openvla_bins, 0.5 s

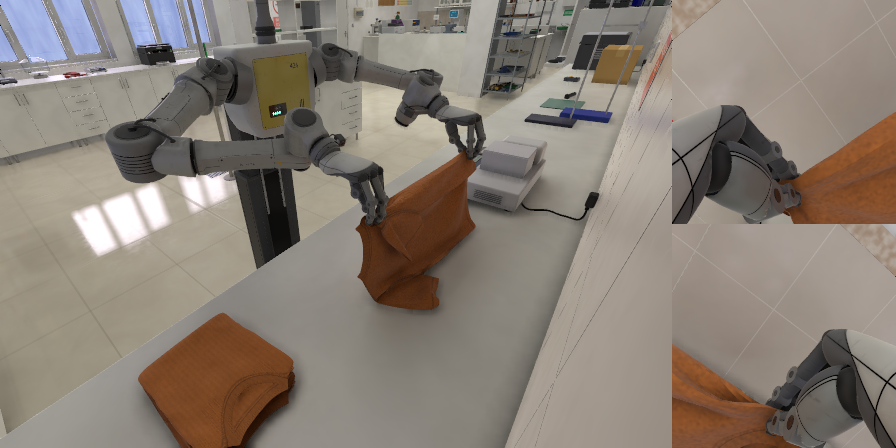R 81 -19 634, 35 91 24, 63 -4 -77, 1, tips 16 38 135, 25 54 136, 8 56 138, -11 51 132. L 372 -195 880, 34 91 24, -63 3 77, 0, tips 17 -42 135, 27 -55 136, 5 -55 136, -11 -52 132. Base. Camera 571, -4 -83 -55

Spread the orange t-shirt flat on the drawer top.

100 147 180 128 129 127 0 128 128 128 128 128 128 128 128 128 128 128 128 100 147 180 127 128 126 0 128 128 128 128 128 128 128 128 128 128 128 128 128 128 128
